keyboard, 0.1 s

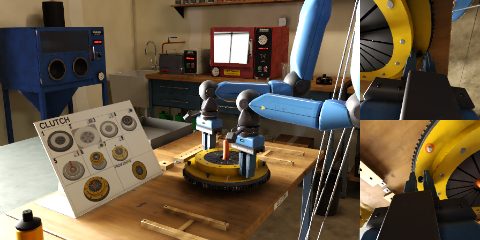R 103 440 1380, 0 100 0, 58 0 -82, 18. L 205 439 1142, 0 100 0, 59 0 -81, 18. Base. Camera 1343, 0 23 97, 100 1 0

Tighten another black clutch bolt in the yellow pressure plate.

R> a2 w1 q13 z8 L> d2 r1 s1 q13 z8
